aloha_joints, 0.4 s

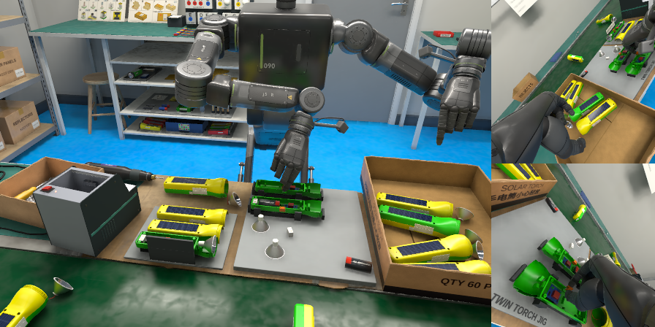R joints 84 4 -98 98 42 -103 95, 454 30 806, -1 -26 -97, 99 -11 2, 0, tips 15 36 124, 16 57 126, 7 44 71, -10 40 63, -21 39 58. L joints 22 60 15 116 76 -93 -4, 418 395 954, 0 0 -100, -91 42 0, 31, tips 15 -15 124, 15 -79 125, 6 -43 74, -10 -40 66, -22 -39 60. Torso joints 231. Camera 1252 2 1322, -86 -9 -50, -10 99 1
[0.378, 1.047, 0.269, 2.021, 1.322, -1.629, -0.068, 0.32, 0.015, -0.015, 0.124, 0.015, -0.079, 0.125, 0.006, -0.043, 0.074, -0.010, -0.040, 0.066, -0.022, -0.039, 0.060, 1.465, 0.069, -1.713, 1.711, 0.726, -1.803, 1.659, 0.00, 0.015, 0.036, 0.124, 0.016, 0.057, 0.126, 0.007, 0.044, 0.071, -0.010, 0.040, 0.063, -0.021, 0.039, 0.058, 0.231]

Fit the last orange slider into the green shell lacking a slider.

[0.379, 1.047, 0.268, 2.022, 1.322, -1.629, -0.067, 0.32, 0.016, -0.014, 0.124, 0.015, -0.079, 0.125, 0.006, -0.043, 0.073, -0.010, -0.040, 0.066, -0.021, -0.039, 0.060, 1.425, 0.180, -1.669, 1.815, 0.666, -1.694, 1.728, 0.00, 0.015, 0.039, 0.124, 0.016, 0.055, 0.125, 0.007, 0.044, 0.071, -0.010, 0.040, 0.063, -0.021, 0.039, 0.058, 0.231]
